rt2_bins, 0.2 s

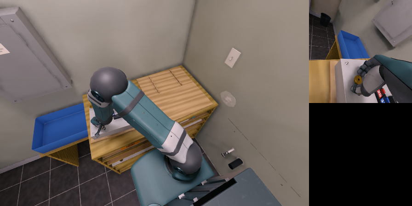R 487 323 96, 1 -1 -100, 80 60 0, 36, tips 15 21 125, 21 72 125, 5 72 125. Base. Head -24 54. Camera 7 143 870, 54 -24 -81, -41 -91 0

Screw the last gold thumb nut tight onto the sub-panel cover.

0 128 128 128 128 128 128 187 128 134 128 128 124 128 128 124 128 128 128 128 128 128
